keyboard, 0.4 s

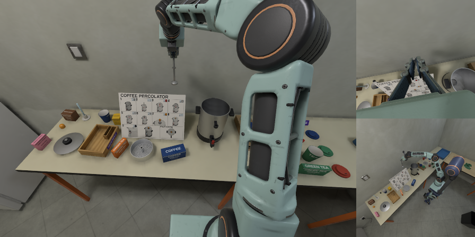R -23 269 727, 1 72 70, 100 0 -1, 9. Base. Camera 772, 0 71 71, 100 0 0

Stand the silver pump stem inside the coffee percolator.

> x9 B -2 -49 -0.3
